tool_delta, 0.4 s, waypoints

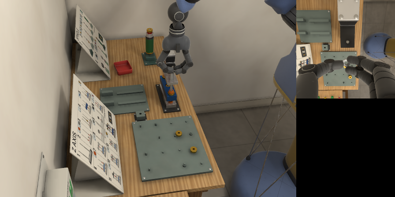R 111 741 1061, 0 100 -1, 100 0 9, 5, tips 0 -16 158, 15 12 160, -15 10 160. Base. Camera 976, 0 64 77, 100 0 0

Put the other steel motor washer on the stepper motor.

R543500488500501500495t500502499i500497499m500498499 B500500500
